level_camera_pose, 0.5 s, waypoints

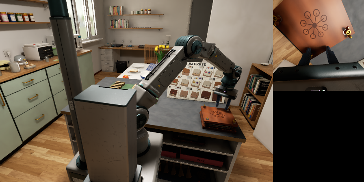R 522 475 810, -1 100 2, -71 -2 71, 43. Base. Camera 560, 0 42 91, 100 1 0
R630619452499600502429498571043 B500500500

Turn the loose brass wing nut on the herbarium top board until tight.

R635619460498600502429497571043
